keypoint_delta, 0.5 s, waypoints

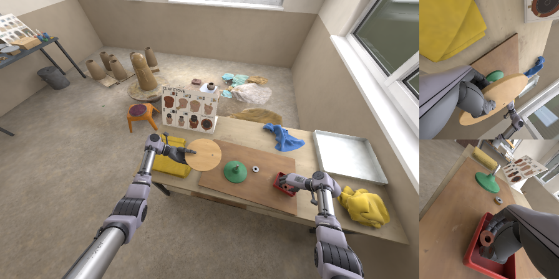R 453 847 227, 0 100 0, -78 0 62, 33, tips 16 23 124, 23 71 126, 5 71 125, -12 65 122, -32 65 109. L -81 680 365, 97 -20 -14, -21 -98 -6, 16, tips 15 -38 123, 22 -68 125, 5 -68 124, -12 -65 121, -36 -84 110. Base. Camera 1643, 0 83 56, 100 0 0

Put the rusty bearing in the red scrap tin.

R500475503504501495496501501t500497500i500504500m500503500r500503500l499503500 L500498501503515499497486498t506460476i498527489m500514495r501508498l499500500 B500500500
